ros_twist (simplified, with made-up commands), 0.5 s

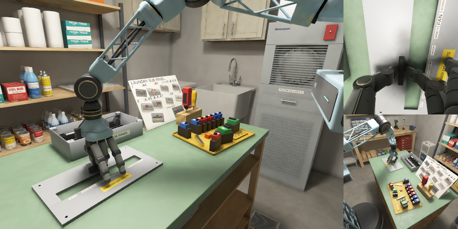R 790 222 35, 0 0 -100, -99 16 0, 7, tips 0 -15 175, 30 102 173, 0 15 177, -30 102 173. Camera 252 626 424, 47 -82 -31, -86 -50 1

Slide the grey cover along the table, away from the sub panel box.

twist: {linear: {x: -0.014, y: 0.002, z: 0.002}, angular: {x: 0.00, y: 0.00, z: 0.00}}
gripper: {position: 0.000}
thumb: {thumb_x: 0.000, thumb_y: 0.000, thumb_z: 0.000}
index: {index_x: 0.000, index_y: -0.002, index_z: 0.001}
middle: {middle_x: 0.000, middle_y: 0.000, middle_z: 0.000}
ring: {ring_x: 0.000, ring_y: -0.002, ring_z: 0.001}
